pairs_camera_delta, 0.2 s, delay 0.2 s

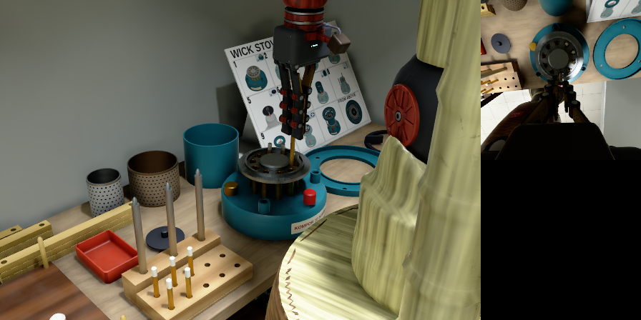R 100 -62 891, -1 88 47, 76 -30 57, 7. Camera 564, -1 -89 -46

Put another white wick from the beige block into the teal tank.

position x=+0 y=+18 z=+9 rotation rx=+0.1 ry=+0.0 rz=+0.0 grip=-7
